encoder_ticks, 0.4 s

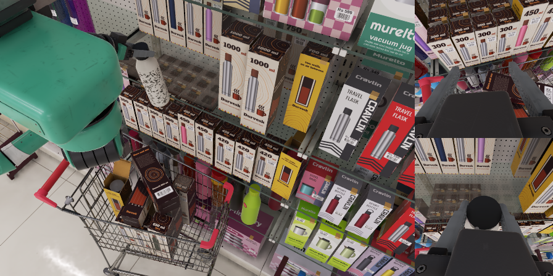R joints -50 38 123 132 112 -163, 410 22 1480, 83 -9 -55, -11 -99 0, 48. L joints -10 -28 124 -1 -42 1, 313 148 1178, 79 -13 -60, -16 -99 -1, 80. Torso joints 623. Camera -244 -602 2132, 54 33 -77, 52 -86 0
1484,2485,3448,3549,3321,188,48,1937,1727,3454,2039,1567,2055,80,623

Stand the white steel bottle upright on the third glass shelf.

1483,2522,3430,3560,3313,168,45,1938,1727,3454,2042,1565,2052,80,623
